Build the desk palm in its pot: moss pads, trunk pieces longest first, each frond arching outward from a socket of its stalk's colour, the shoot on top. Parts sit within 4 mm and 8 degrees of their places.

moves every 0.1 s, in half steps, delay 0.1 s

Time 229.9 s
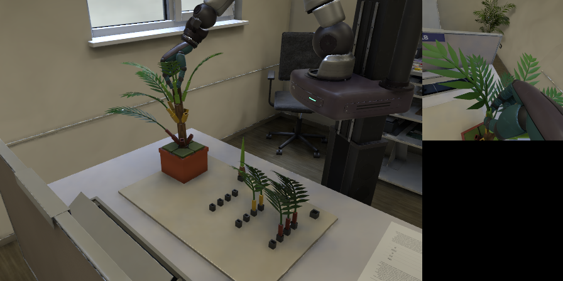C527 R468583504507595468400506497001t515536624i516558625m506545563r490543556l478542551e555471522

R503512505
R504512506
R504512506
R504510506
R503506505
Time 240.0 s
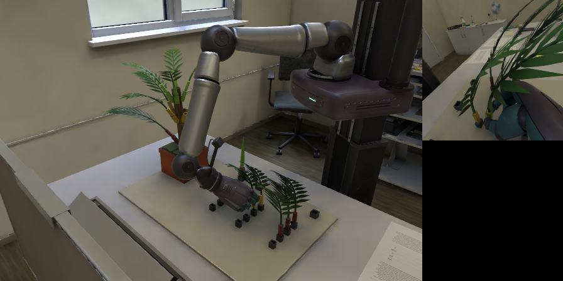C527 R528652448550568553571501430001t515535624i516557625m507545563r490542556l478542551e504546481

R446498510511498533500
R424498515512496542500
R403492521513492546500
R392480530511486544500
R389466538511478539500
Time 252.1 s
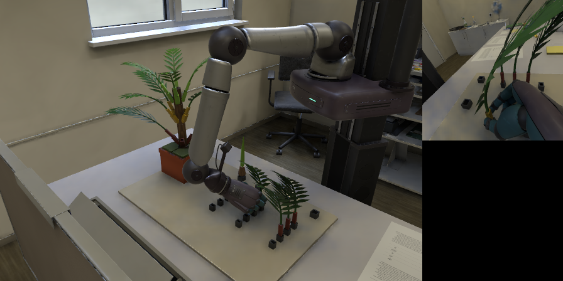C527 R536659455552567553571500430000t515535624i516557625m506544566r490541558l479540553e509544464

R499450502
R499440502499500502500
R497426501499502504500m500501499r499501499l500501499
R494402498498508506500e516398516
R489378496494514511500e524372529
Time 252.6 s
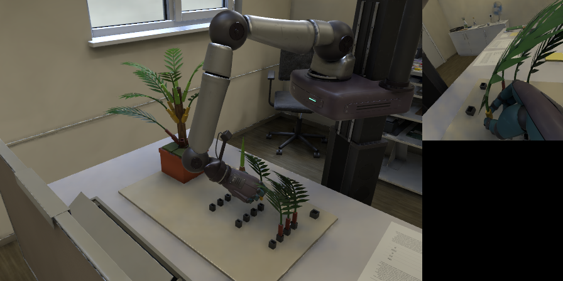C527 R535649454552568553571501430000t515535624i516557626m506544564r490542556l478541551e510534466

R480362496493522517500e537352543
R473356498491530522500e548346560
R469360498490536524500e556354566
R466372500488538524500e562370568
R470390503489536522500
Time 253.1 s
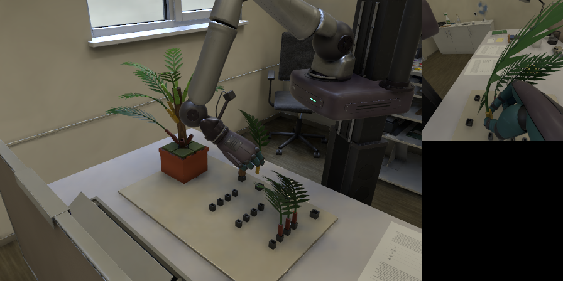C527 R531622453550577540558505419001t515535624i516557626m506545563r490542556l478542551e518504475

R471408505490534518500
R472418510491532516500
R469420511491534516500
R462412519488540517500
R454396527486548519500
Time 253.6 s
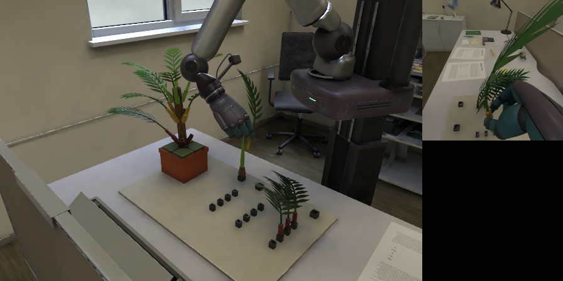C527 R524602453546586522535505406001t515535624i516557626m506545563r490542556l478542551e531485488

R443384541481558519500
R434378555477568520500
R433384565476570517500
R435394572476568515500
R442410576477564512500
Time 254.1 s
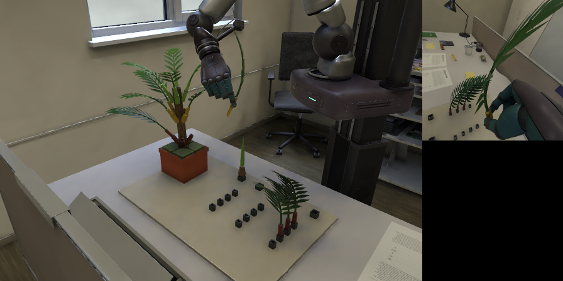C527 R511579460536593491493494400001t515535624i516557626m506545563r490542556l478542551e551470501

R450424578478560510500
R455432588477560507500
R456434604475566507500
R459440621473572506500
R464448638473576506500
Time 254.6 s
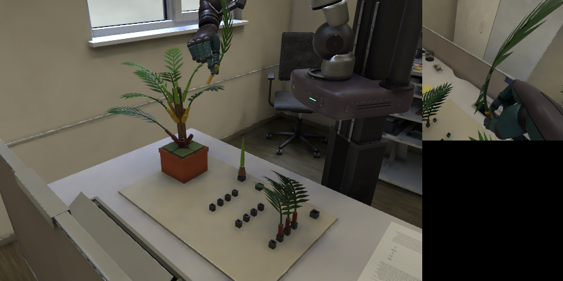C527 R498560478516590460446474420001t515535624i516557626m506545563r490542556l478542551e566464507

R472460646473576506500
R482472649472576504500
R488488649470574501500
R493502647469574498500
R494518637468574496500
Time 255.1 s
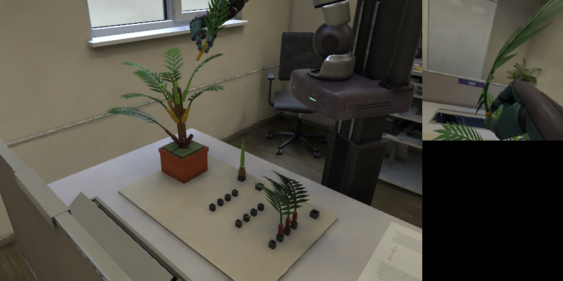C527 R491553508485579441414460467001t515535624i516557626m506545563r490542556l478542551e569464512

R496534623464574493500e466516535
R495552601459570489500
R495570576456564488500
R491586548452558485500
R488598524450554484500
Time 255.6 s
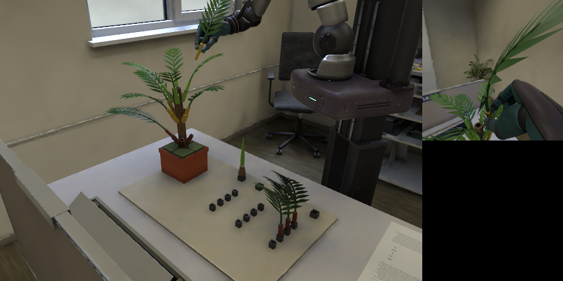C527 R488562531458563435410465525001t515535624i516557626m506545563r490542556l478542551e559469521

R483608501451548482500
R481616481451542482500
R478616470455536483500
R477610465460530487500
R481592469470524490500
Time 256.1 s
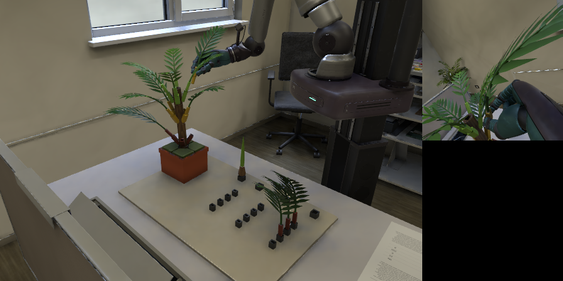C527 R483585530443545431421492561001t515535624i516557626m506545563r490542556l478542551e541483533

R485570474477518493500
R491546482485510495500
R495528488490506497500
R498516493
R499508496
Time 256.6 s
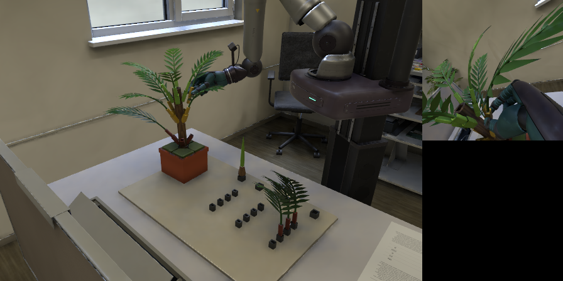C527 R480597525437538432428505569001t515535624i516557626m506545563r490542556l478542551e533492537

R501502498
hold
hold
hold
hold
R503498499
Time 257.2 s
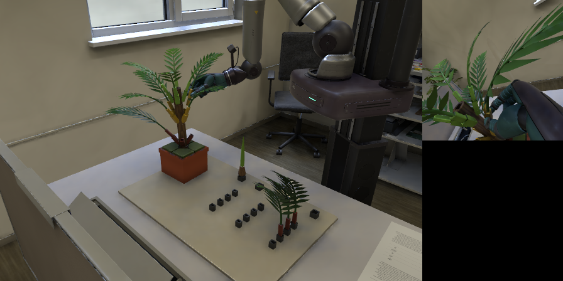C527 R480598525437538432428505569001t515535624i516557626m506545563r490542556l478542551e533493537

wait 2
R503500499t503513496r500501500
R501504496501502498500
R499508496
R497510495
R497510495
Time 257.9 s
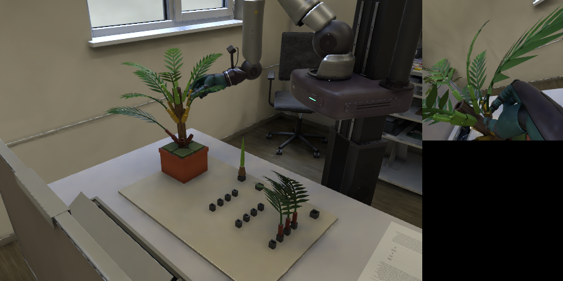C527 R480599524437538432429506570001t516535625i516557626m506545563r490543556l478542551e532493537

R497510495
R499510496
R499510496
R499510496
R498512493
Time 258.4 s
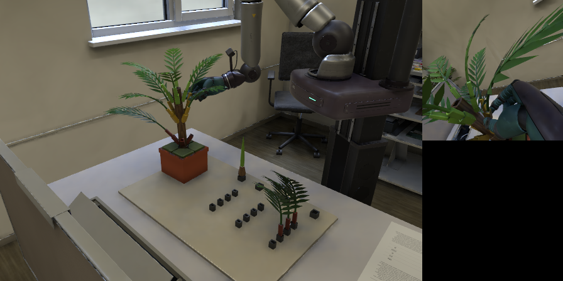C527 R479601524437538432429506570001t516535625i516557626m506545563r490543556l478542551e530496537

R498512493
R497512495
R499510496
R499510496
R499510496
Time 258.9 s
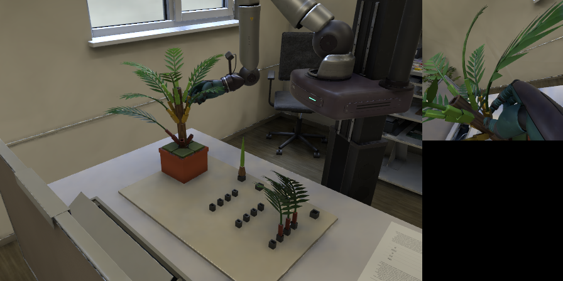C527 R478604523437538432429506570001t516535625i516557626m506545563r490543556l478542551e528498537

R499512496
R499510496
hold
hold
hold
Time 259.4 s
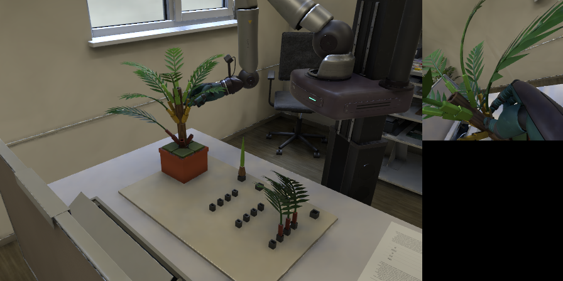C527 R477606522437538432429506570001t516535625i516557626m506545563r490543556l478542551e526500538

Rt501510497i502490497
Rt500503499i500497499
Rt500499500i500501500
Rt500497500i499503500
Rt500495500i499505500
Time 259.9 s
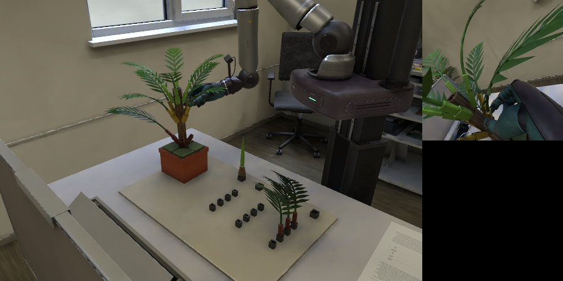C527 R478606522437538432429506570003t515534625i516558626m506545563r490543556l478542551e526500538

Rt500493500i499507500m500498503r500498504l500499504
Rt500496500m500497505r500499504l500499503
Rt500499500i500503500m500500506r500498507l501498506
Rm500500504l500500503
Rr500500504l500500503
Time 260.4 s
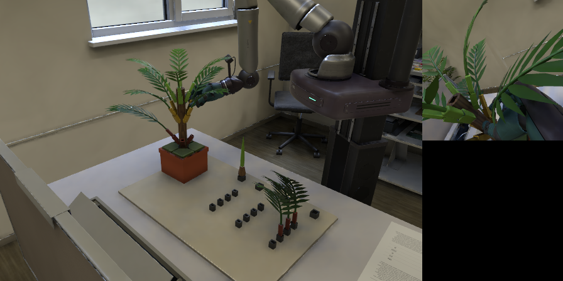C527 R478606522437538432429506570011t515528625i515565626m507543569r490541562l478540556e526500538

R504496501m500500502r500500502l500500502
R515490513m500500502r500500502
R526484525m500500502
R536482532501500498500m500500502r500500502l501500501
R538482531501498498500m500500502
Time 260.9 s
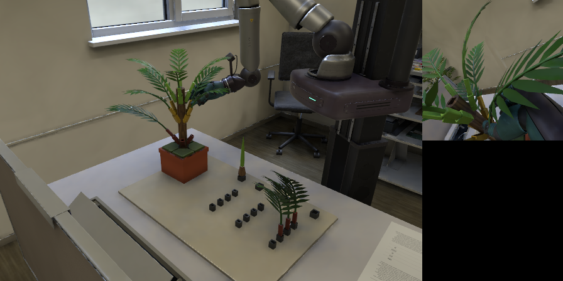C527 R481604525437539432429506570011t515529625i515565626m507543572r490541565l478540558e529498539

R541494517504490495500m500500502
R544508499507482492500l500499501
R552524477513472485500m499501502
R560538458517462480500
R569550434522452476500
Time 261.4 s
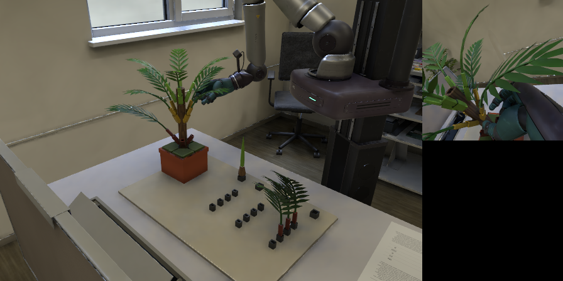C527 R491607524450547427420508560011t515529625i515565626m506543574r490541566l478539560e530497539

R577558416528444473500
R581558398530438472500
R581554385531436474500
R579546376531436476500
R579540372528438478500
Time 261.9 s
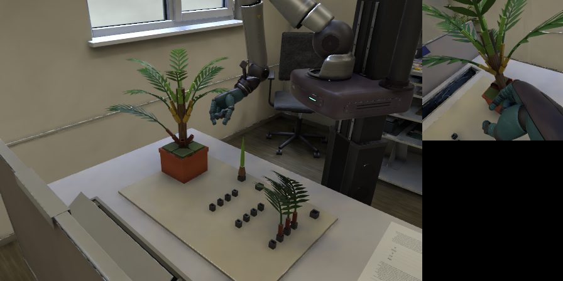C527 R509619503494569427404516523011t515529625i515565626m506544575r490541566l478539560e524497527

R573532370527442481500e482484400
R569526371526444485500
R564522367525446489500
R561522362521444492500
R556524356520442496500
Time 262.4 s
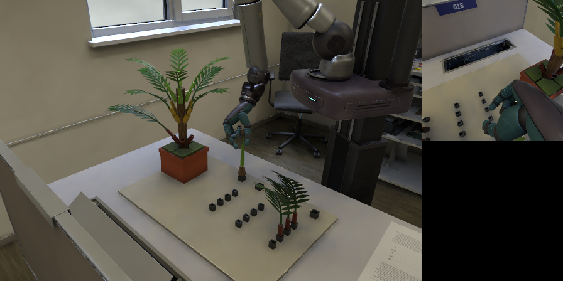C527 R523626478526579444404525490011t515529625i515565626m506544575r490541566l478539560e521494509

R552526357518440497500
R542528369514442502500e510508383
R531528384509446505500
R520530404504452508500
R510530415501454509500
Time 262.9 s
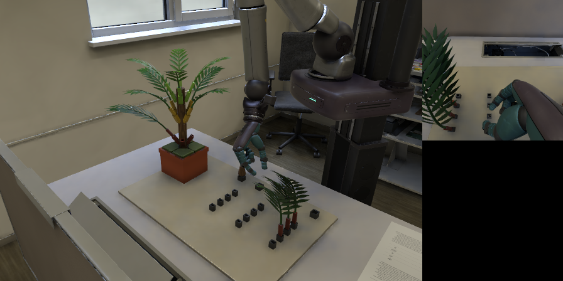C527 R533632449545584470417528452011t515529625i515565626m506544575r490541566l478539560e522496479

R503536417497452510500
R498542415494446511500
R495552412492436512500e474560464
R491556411488430513500
R490554421486430510500
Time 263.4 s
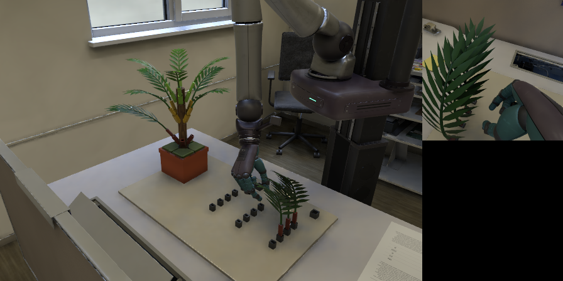C527 R533642431547587487443519421011t515529625i515565626m506544575r490541566l478539560e519506469

R487548435486432506500
R492540447485432500500e488564458
R496536455487430496500e502564440
R504530461489426488500e514566425
R510524468491424482500e519574420
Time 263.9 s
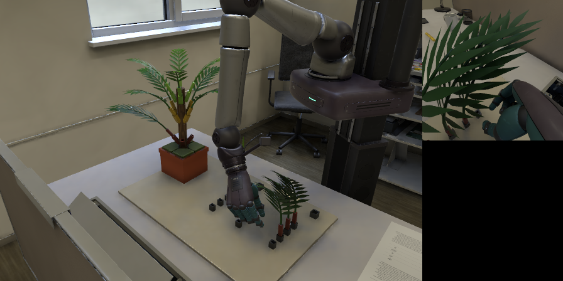C527 R531651419550586503489510401011t515529625i515565626m506544575r490541566l478539560e517520460

R517516478495422477500e526574420
R524512485498420474500
R532506491500420475500
R535502495502422475500
R537498497502432480500
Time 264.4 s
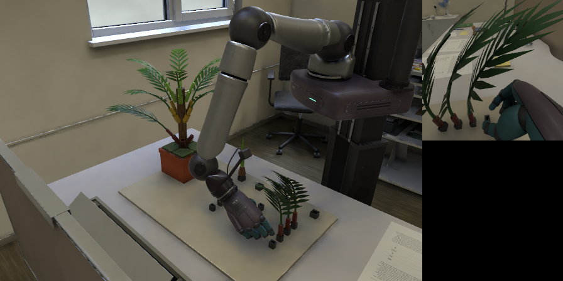C527 R536654416555577532547504412011t515529625i515565626m506544575r490541566l478539560e522536445

R534496500500444485500
R527496500501460490500
R518496502500474494500
hold
hold
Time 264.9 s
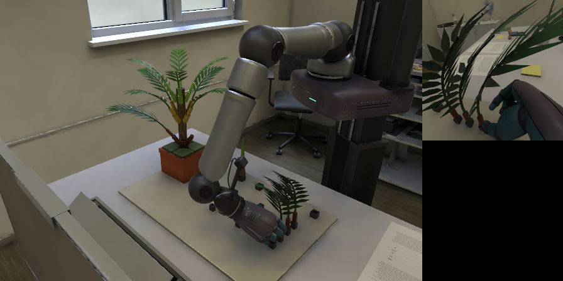C527 R541653416549573548571500429011t515529625i515565626m506544575r490541566l478539560e527542439

hold
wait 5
R505508510499498502500
R509518518e503508497
R514526523e503512497
R516526522e503514497
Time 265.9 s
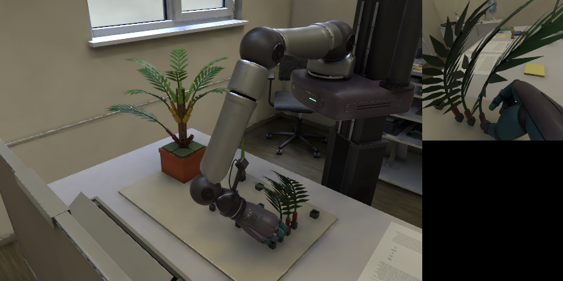C527 R542655418548573549571500430011t515529625i515565626m506544575r490541566l478539560e527543438

R517524520
R515520518
R511512512
hold
hold
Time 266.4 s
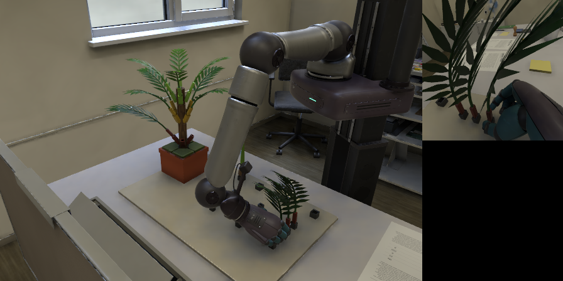C527 R544660421548573549571500430011t515529625i515565626m506544575r490541566l478539560e527545438

Rt500506500i500493500
hold
Rt500506500i501493500
Rt500505500i501493500
Rt500501499i501496499
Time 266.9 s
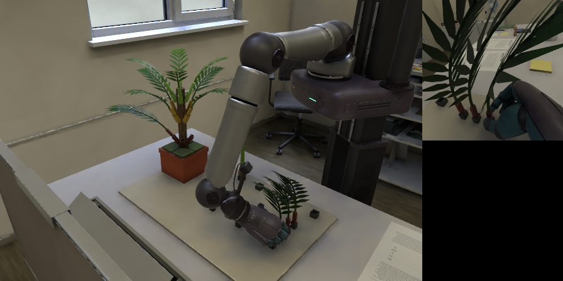C527 R544660421548573549571500430002t515534625i516559627m506544575r490541566l478539560e527545438

Rt500505498i501493497m500500499r500500499l501500499
Rt501510496i502489495m501500497r500500497l501500497
Rt502514495i502488495
Rt501513496m500500497r500500497
Rm500500497r500500497l501501497
